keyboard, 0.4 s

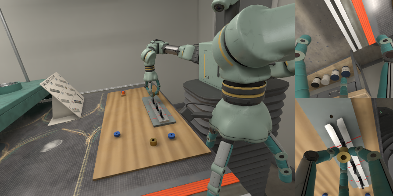R -6 342 951, 0 100 0, 74 0 -68, 23, tips 0 -20 146, 16 9 146, -17 9 146. L 143 260 237, 0 100 0, -19 0 98, 142, tips 0 82 147, 71 -41 147, -71 -41 147. Base. Camera 436, -4 36 93, 99 12 0

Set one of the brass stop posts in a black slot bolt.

R> a1 f10 w1 x15
